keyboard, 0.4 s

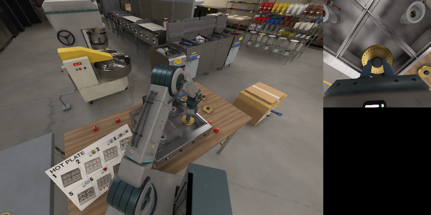R 194 671 577, 0 100 1, 23 -1 97, 31. Base. Head -78 44. Camera 859, 0 70 72, 100 0 0

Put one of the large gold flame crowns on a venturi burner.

> f19 k1 l1 x31
